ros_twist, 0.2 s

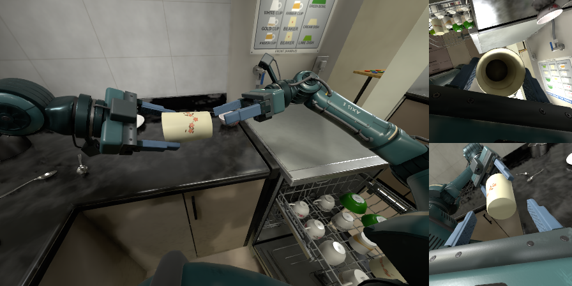R 407 -116 1078, -5 98 -20, 96 -1 -26, 90. L 402 6 1057, 25 -86 -44, 87 0 49, 72. Base. Head -14 37. Camera 114 -21 1224, 78 -19 -60, -24 -97 0

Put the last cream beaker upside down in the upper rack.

right_twist: {linear: {x: 0.000, y: 0.000, z: -0.002}, angular: {x: 0.00, y: 0.00, z: 0.00}}
right_gripper: {position: 0.090}
left_twist: {linear: {x: 0.003, y: 0.001, z: 0.000}, angular: {x: 0.00, y: 0.00, z: 0.00}}
left_gripper: {position: 0.067}
cmd_vel: {linear: {x: 0.000, y: 0.000}, angular: {z: 0.00}}
head: {pan: 0.00, tilt: 0.00}
